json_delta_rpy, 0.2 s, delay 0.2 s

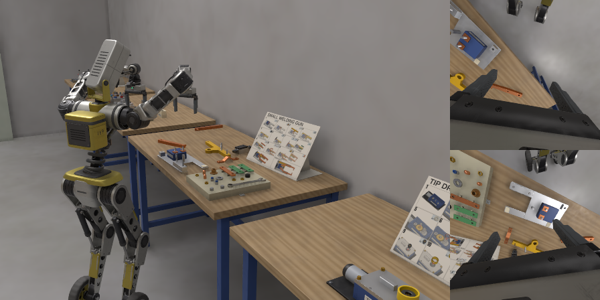R 343 -315 1169, 0 0 -100, 0 100 0, 110. L 401 49 1152, 0 0 -100, 0 100 0, 110. Base. Camera -1615 -1475 1664, 86 41 -30, 43 -90 0

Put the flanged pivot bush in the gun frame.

{"left": {"position": {"x": 0.3, "y": -0.5, "z": 0.3}}, "base": {"forward": 40.8, "left": -2.4, "turn_left": -6.5}}
